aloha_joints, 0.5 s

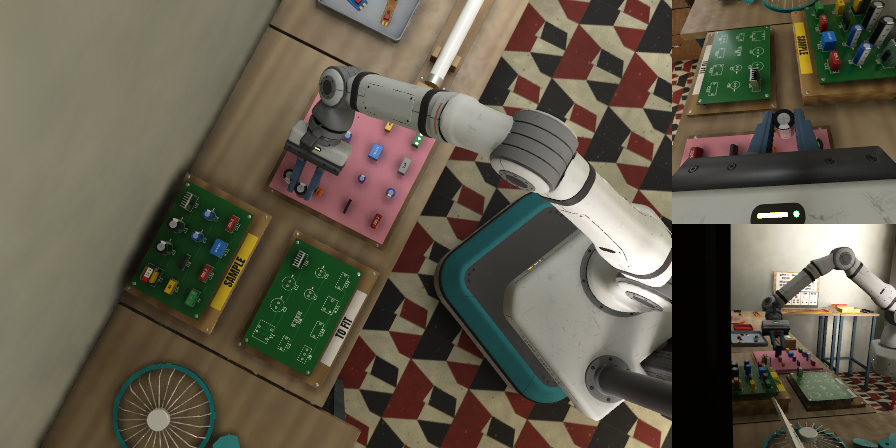R joints -22 48 83 58 68 54, 565 393 89, -33 71 -62, 91 42 0, 23. Torso joints 446. Camera 373 453 1430, 7 -5 -100, -61 -79 0
[-0.384, 0.832, 1.455, 1.012, 1.190, 0.949, 0.21, 0.446]

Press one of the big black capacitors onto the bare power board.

[-0.581, 0.779, 1.561, 1.136, 1.038, 0.974, 0.01, 0.446]
